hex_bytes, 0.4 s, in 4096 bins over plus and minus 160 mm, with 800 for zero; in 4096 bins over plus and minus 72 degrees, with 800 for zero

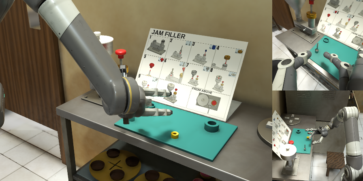R -24 450 879, 6 52 85, 100 -5 -4, 39, tips 0 -32 176, 30 124 157, 0 30 178, -30 124 157. Base. Camera 562, 0 41 91, 100 1 0

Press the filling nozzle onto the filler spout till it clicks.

77781C9387BF83482DBF0800800800800800800800800800800800800800800800
